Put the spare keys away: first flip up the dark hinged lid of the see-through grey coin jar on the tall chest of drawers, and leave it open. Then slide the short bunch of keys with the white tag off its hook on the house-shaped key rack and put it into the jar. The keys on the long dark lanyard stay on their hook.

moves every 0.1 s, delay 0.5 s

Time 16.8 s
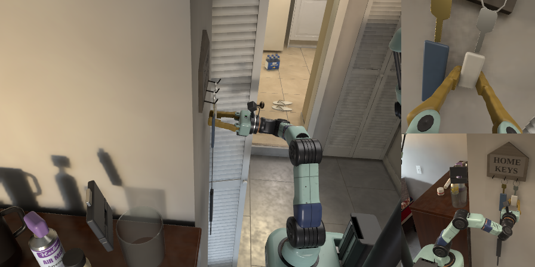C537 R500645462401490510510500599025e563636408

R507488499
R509489499
R513491498
R516493498
R519495496503499500500
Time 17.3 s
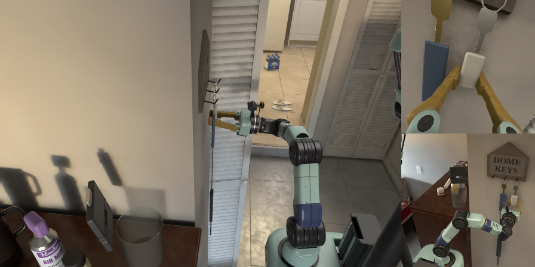C537 R500644462401490510510500599025e563636407

R521497494508498499500
R519495489516496496500
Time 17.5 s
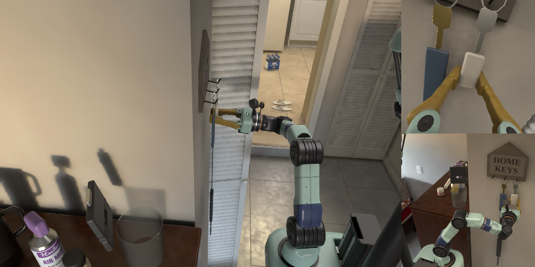C537 R502642462401490510510499599025e564635406

R515492483522494494500
R511487475526493494500
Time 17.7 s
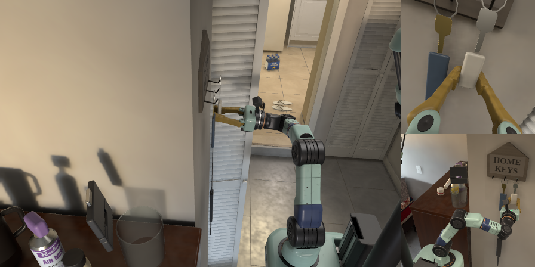C537 R504640461401490510510499599025e565635406

R508482467527492494500
R505479461527492493500
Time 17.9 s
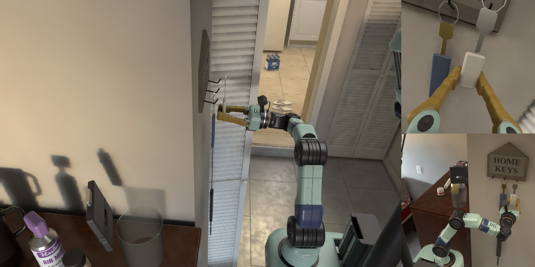C537 R508639461401490510510498599025e566635405

R504477458527491493500
R502476455526491494500
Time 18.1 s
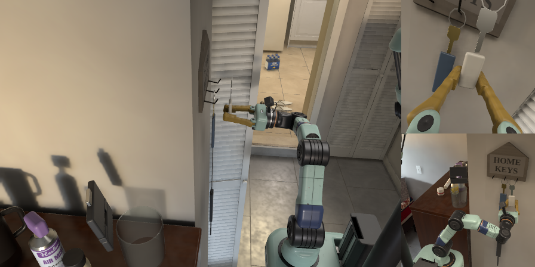C537 R513638459401491507508487599025e567635405

R499477454526490494500
R495478453527490494500
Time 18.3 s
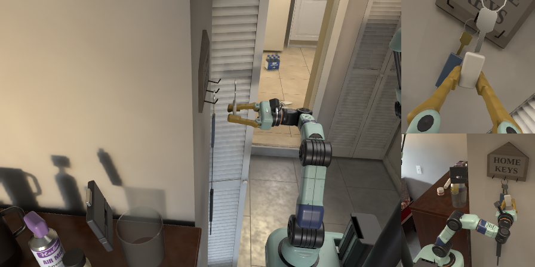C537 R516635453400496499501464593025e568633401

R493479453527491494500
R489480452526491494500
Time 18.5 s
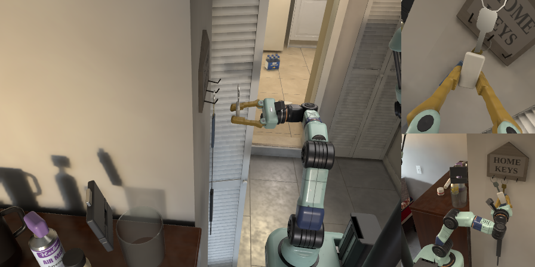C537 R517631446400500495496451587025e568632399

R485482452526490495500
R482484454527490496500
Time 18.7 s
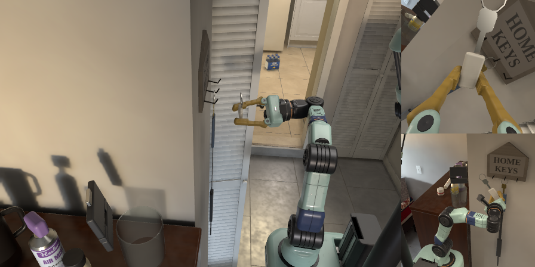C537 R518626437401507490488436576025e568630394

R481486457527490496500
R481487460527491497500
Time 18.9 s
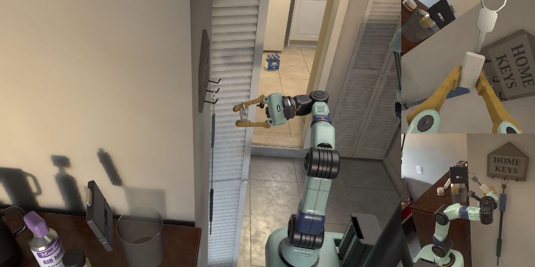C537 R517621425402515485479420557025e566629385

R481488463527491499500
R482489465527490501500
